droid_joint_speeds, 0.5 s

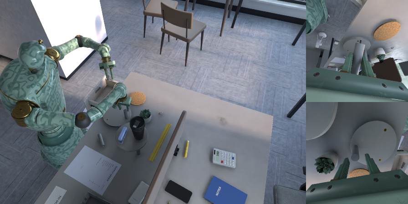R joints 96 7 -81 62 -136 112 121, 605 -28 870, 0 3 -100, -97 23 0, 46. L joints 67 67 -50 116 -101 80 105, 487 220 923, 16 -61 -77, 98 1 20, 24. Torso joints 226. Base. Camera 806 -911 2053, 0 62 -78, 100 -1 -1

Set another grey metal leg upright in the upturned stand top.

[-0.01, 0.56, 0.19, 1.05, 0.28, -0.34, -0.93, 0.56, 0.12, -0.43, -0.22, 0.04, -0.40, -0.06, 0.48, 1.00, -0.001, 0.000, 0.000, 0.000]
